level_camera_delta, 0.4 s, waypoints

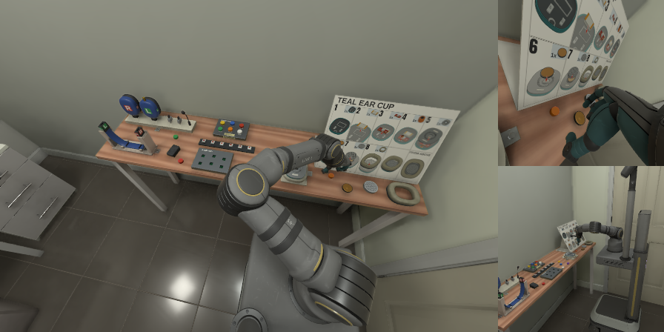R 324 625 393, -1 100 0, 98 0 20, 35, tips 13 7 93, 13 72 94, 5 37 62. Base. Camera 1475, 0 83 55, 100 0 0

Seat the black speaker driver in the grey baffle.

R575522467500485499499t500500500i500500500m500500500 B500500500
